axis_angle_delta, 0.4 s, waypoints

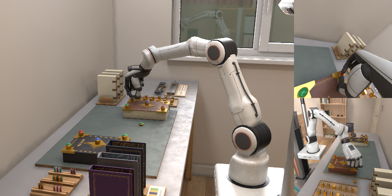R 616 -463 875, 4 -3 -100, 65 -76 5, 5, tips 27 46 156, 26 80 158, 9 64 89, -14 61 80, -31 59 72. Base. Camera 297 1259 1423, 13 -95 -30, -99 -14 1

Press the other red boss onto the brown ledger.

position: 0.0 0.0 -1.1; rotation: 0.44 0.90 -0.01 0.1; gripper: 0.0; thumb: 0.5 2.8 -1.6; index: 0.5 -2.5 -1.6; middle: 0.0 0.0 0.1; ring: 0.0 0.0 0.0; little: 0.1 0.0 0.0
base: 0.0 0.0 0.0
